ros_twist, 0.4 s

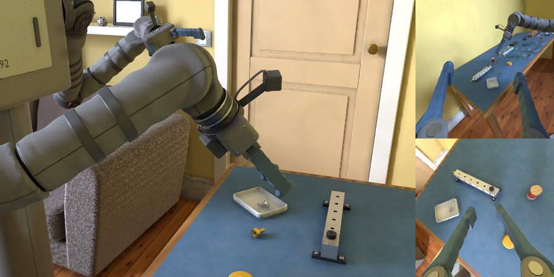R 666 -45 970, 43 50 -75, 66 -74 -11, 37. L 297 372 1118, 76 -64 -7, -61 -67 -43, 124. Camera 797 -673 1269, -35 87 -34, 93 37 0

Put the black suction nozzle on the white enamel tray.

right_twist: {linear: {x: 0.141, y: 0.099, z: -0.119}, angular: {x: -0.36, y: 0.21, z: -0.38}}
right_gripper: {position: 0.036}
left_twist: {linear: {x: 0.000, y: 0.000, z: 0.000}, angular: {x: 0.00, y: 0.00, z: 0.00}}
left_gripper: {position: 0.124}
